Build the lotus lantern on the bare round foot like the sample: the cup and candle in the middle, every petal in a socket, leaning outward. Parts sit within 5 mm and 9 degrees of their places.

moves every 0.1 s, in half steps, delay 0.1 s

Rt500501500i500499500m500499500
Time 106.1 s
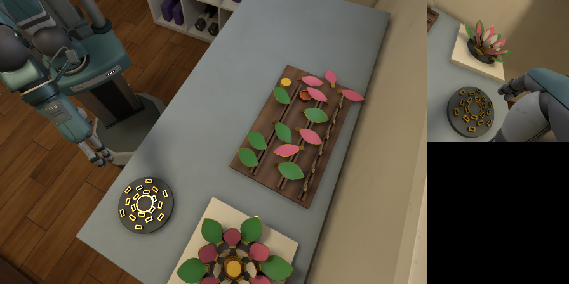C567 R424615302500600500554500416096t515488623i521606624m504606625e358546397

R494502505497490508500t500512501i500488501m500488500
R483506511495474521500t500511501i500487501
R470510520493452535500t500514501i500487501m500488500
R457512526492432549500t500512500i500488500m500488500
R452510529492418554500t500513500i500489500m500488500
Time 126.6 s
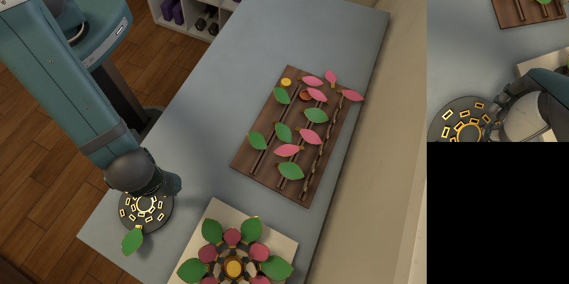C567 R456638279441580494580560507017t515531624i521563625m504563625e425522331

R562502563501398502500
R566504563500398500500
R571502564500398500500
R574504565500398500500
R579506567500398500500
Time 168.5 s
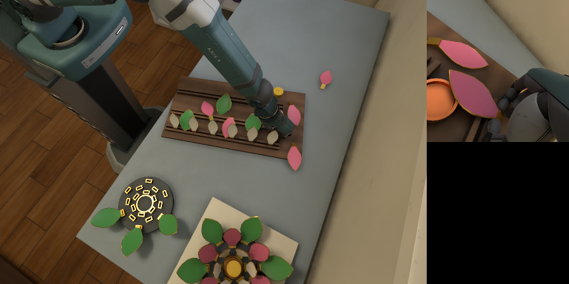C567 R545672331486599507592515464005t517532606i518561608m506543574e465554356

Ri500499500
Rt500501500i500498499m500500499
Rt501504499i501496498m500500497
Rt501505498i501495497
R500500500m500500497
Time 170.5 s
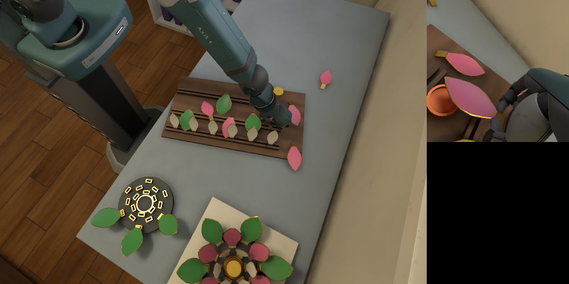C567 R541662335489599504594512467002t518534606i518558608m506544566e461543358

R442496554493486490500
R442500554493486490500
R443504556493486490500
R451514552493486490500
R459528543494488492500
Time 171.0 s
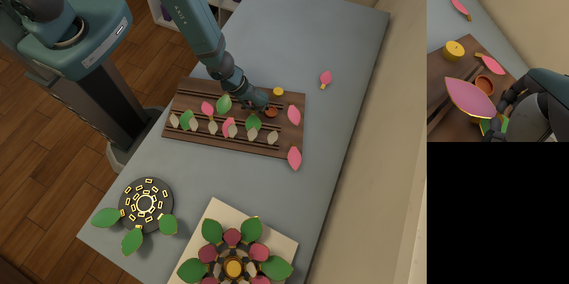C567 R526662349499600496598500478002t518534606i518558608m506544566e457532364

R473538530
R488542515499498498500
R496538506
R501532502
R500522500t500500499i500499499
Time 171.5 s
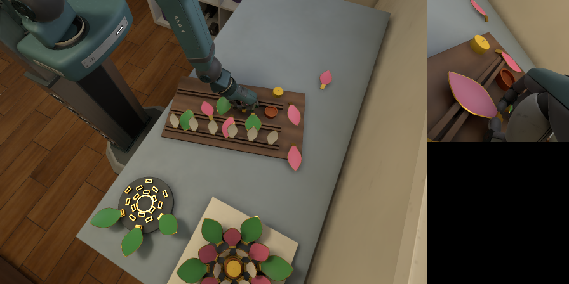C567 R521671354502600494598497483002t518534606i518558608m506544566e460536365

Rt501500500i500499500
Rt500498500i500502500
Rt500495502i499504500
Rt499493501i499508499m500500502
Rm500500505
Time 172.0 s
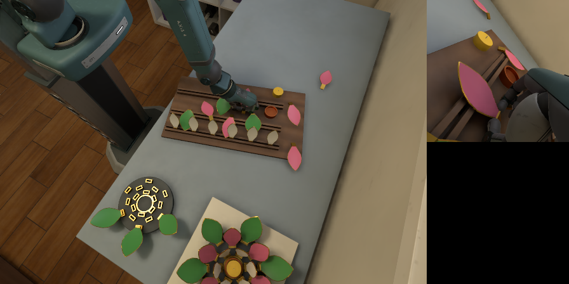C567 R521673354503600494598496483006t518531607i518561608m506544566e461539365

Rt500499500i500503500m500500506
R500500500m500500506
hold
hold
Rm500500501
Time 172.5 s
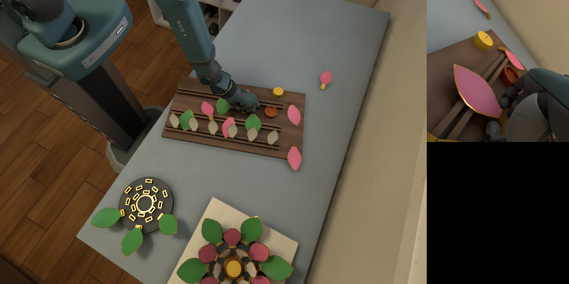C567 R521673354503600494598497483011t518528607i518565608m506543573e461539365

hold
hold
hold
R500484500t500499500i500501500
R500466500
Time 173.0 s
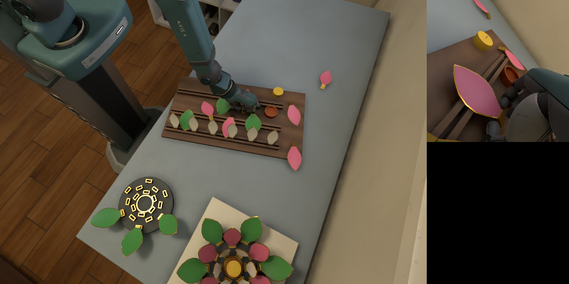C567 R521673354502600494598497483011t518529607i518565608m506543574e461539365

R500448500
R500438500
R500442500
R500454500
R500476500
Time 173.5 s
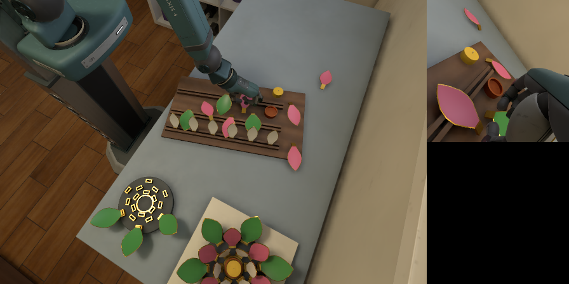C567 R521659354503600494598496483012t518528607i518566608m506543574e455528367

hold
hold
hold
Rt500497504i499504506m500500505
Rt500487513i499516515m499501521
Rt500475517i501531516m498522542
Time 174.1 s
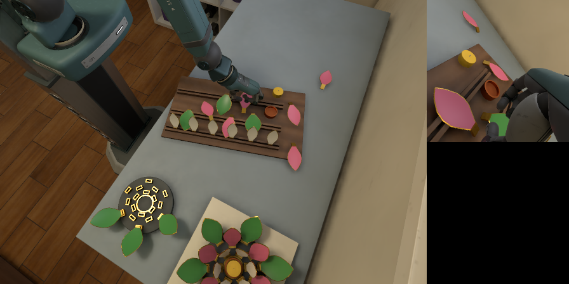C567 R521657354502600494598497483015t518526609i517569612m506543577e454526367

Rt499469513i503534509m498555545
Rt499473505i505523502m499555531
Rt498484500m500542511
Rt498492498m500520500
hold
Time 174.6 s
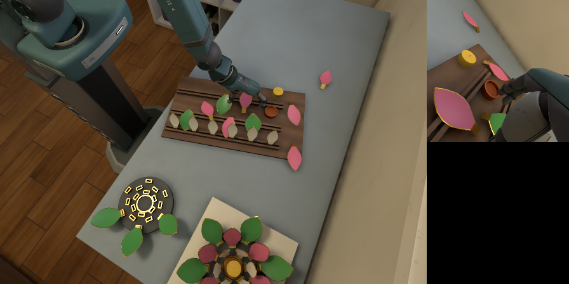C567 R521657354503600494598497483096t516490624i521605624m504600626e454526367

Ri500501500
hold
hold
R502472499t500510501i500495501m500494500
R508442498t500517501i500488501m500488500
R528416497503500501500t500516501i500488501m500488500
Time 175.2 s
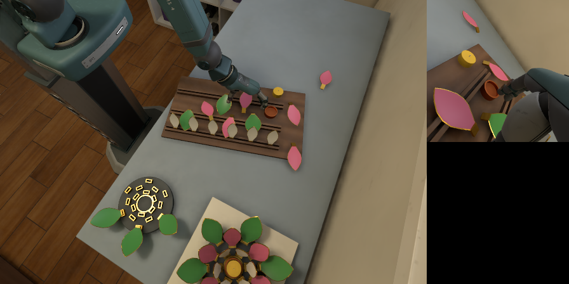C567 R521655354502600494598497483096t515490623i521604625m504605625e452525367

R552410496504502503500t500513500i500492499m500488500
R588440491506504504500i500493499m500488500
R609488489508506503500t500503500i500500499m500498500
R592548491506506504500t500508500i500497500m500499500
R556584496504504500500t500502500i500495500m500496500
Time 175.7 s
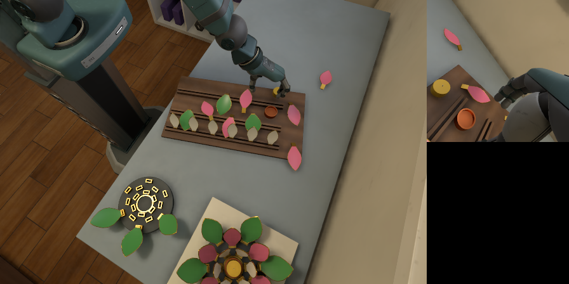C567 R538640352500600498598500480064t515509624i521589625m504587625e451523369

R523584497m500495500
R506564499i500499500m500499500
R498536501i500498500m500498500
hold
Rm500498500
